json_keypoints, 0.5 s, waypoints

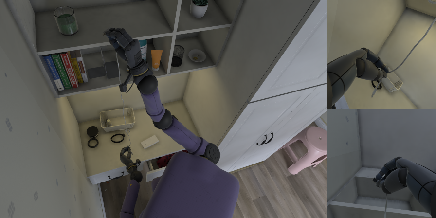R 472 -167 1224, 92 -9 37, -37 4 93, 0, tips 18 36 104, 26 50 106, 7 50 106. L 466 -193 333, 25 -92 -31, -96 -27 1, 0, tips 17 -35 106, 26 -42 107, 7 -42 107. Camera 118 291 1688, 18 -53 -83, -89 -44 9
{"right": {"points": [360.8, -155.4, 1179.7, 475.4, -167.2, 1214.6, 468.1, -166.4, 1233.2], "thumb": [17.5, 35.7, 103.7], "index": [26.3, 49.6, 105.6], "middle": [7.2, 49.6, 105.6]}, "left": {"points": [436.1, -83.5, 370.8, 456.7, -196.0, 333.2, 476.0, -190.7, 333.1], "thumb": [16.6, -35.5, 106.5], "index": [26.3, -42.2, 107.2], "middle": [7.2, -42.2, 107.2]}}

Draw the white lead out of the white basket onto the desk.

{"right": {"points": [361.0, -155.4, 1179.7, 475.6, -167.1, 1214.6, 468.3, -166.4, 1233.2], "thumb": [19.3, 53.1, 95.5], "index": [26.3, 37.4, 98.8], "middle": [7.2, 44.4, 102.9]}, "left": {"points": [436.1, -80.3, 361.2, 455.7, -192.0, 320.7, 475.0, -186.8, 320.6], "thumb": [18.7, -53.2, 99.7], "index": [26.3, -31.2, 101.0], "middle": [7.2, -35.3, 104.0]}}
